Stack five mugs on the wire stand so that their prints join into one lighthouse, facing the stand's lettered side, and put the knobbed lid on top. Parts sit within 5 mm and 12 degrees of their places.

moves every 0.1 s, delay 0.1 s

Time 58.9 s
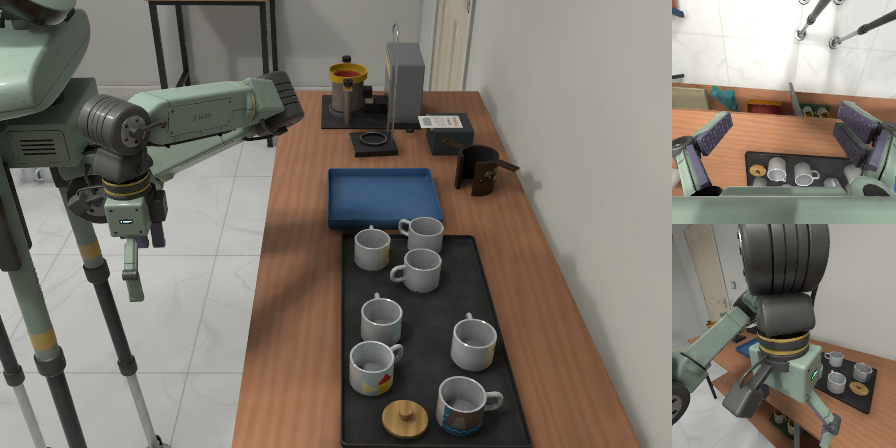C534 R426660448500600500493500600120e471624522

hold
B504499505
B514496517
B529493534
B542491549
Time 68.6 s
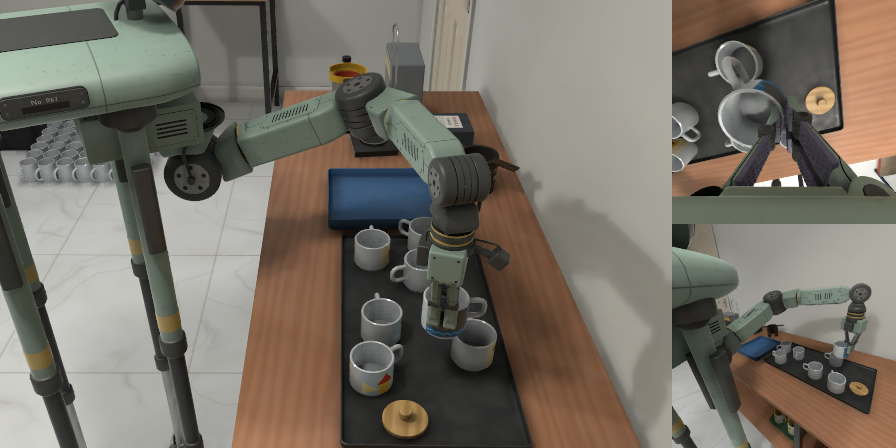C534 R541678448501600499469499405004e513628531

R488498556501511501500
R488500555501511501500
R488501557501511501500
R489500555501511501500
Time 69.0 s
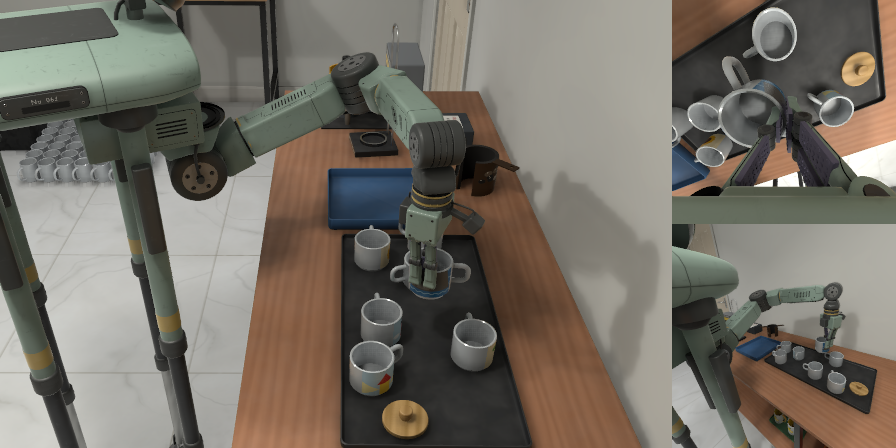C534 R536677471500600499454500411004e512627555

R489500555501511500500
R489500555501511500500
R489500555501511501500
R489500555500511501500
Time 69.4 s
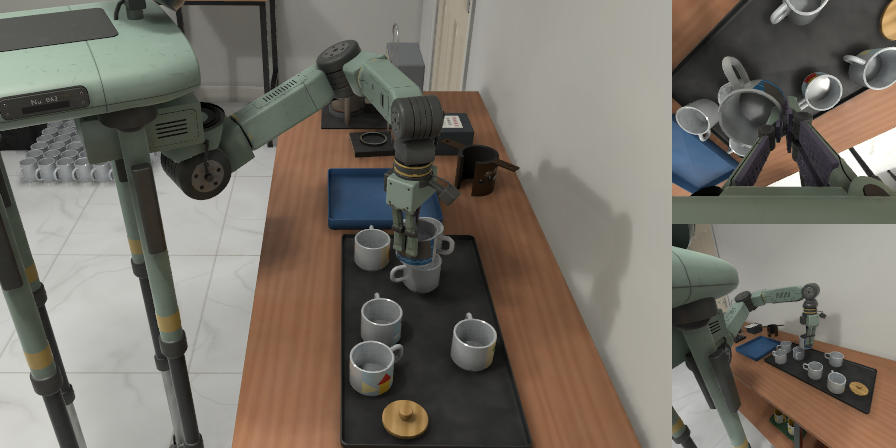C534 R531677497501600500438500421004e502630582

R489500555500511501500
R489501556501511501500e467508543
R489500556501511501500
R489500555501511500500
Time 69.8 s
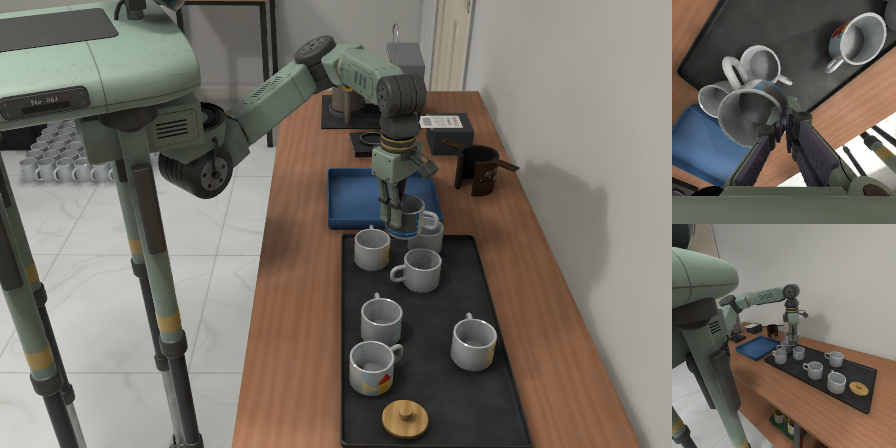C534 R527678517500600500428500430004e492633597

R490500556501511500500e460510536
R490500555501510500500e453500532
R490500556500510501500e450496528
R489500556500511501500e451502525
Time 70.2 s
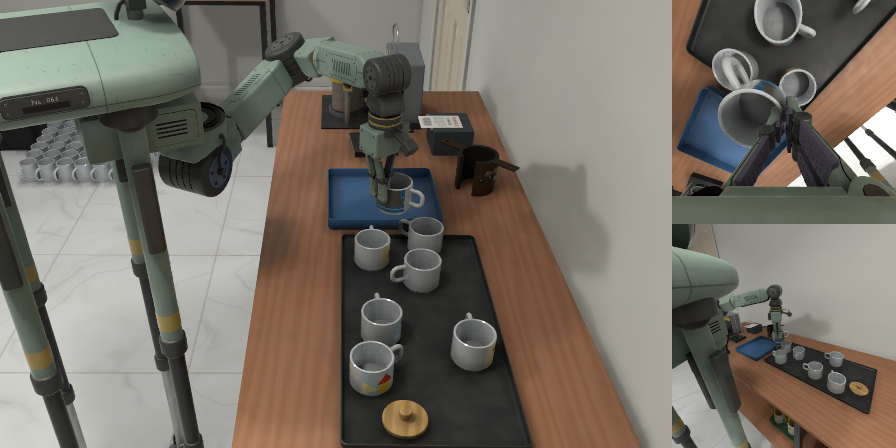C534 R522678543500600500417500444004e470636615

R490499556501511500500e450500521
R490499556501511500500e452500516
R490499554501511500500e453495511
R490500556501511500500e456502510
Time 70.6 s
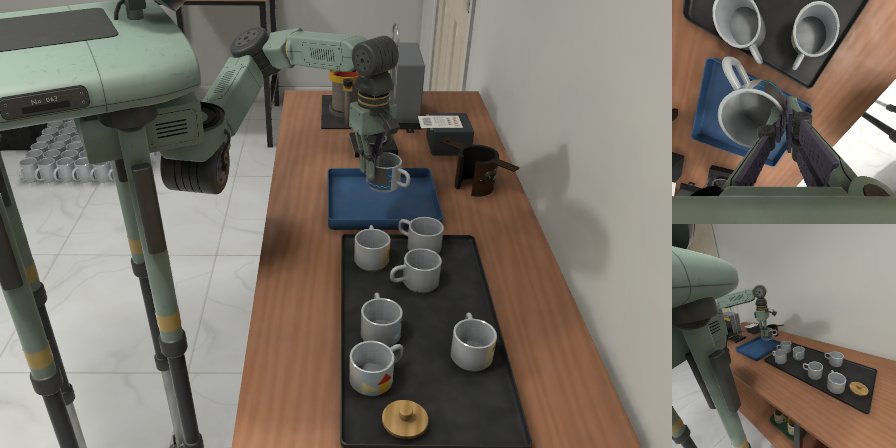C534 R518678567500600499409500458003e449637622

R491499556501511500500e458498506
R491499554500510500500e462498503
R491499556500511500500e465500502
R491500554501511500500e468497500
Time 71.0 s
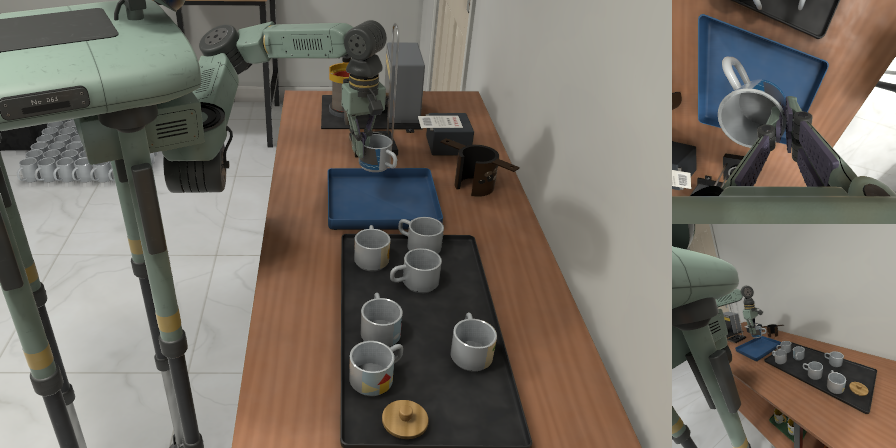C534 R514678587500600499405500470003e436637624

R491500556501511500500e473498499
R491499556501511500500e477500499
R491499555500511500500e480496497
R492499556501511500500e484495497
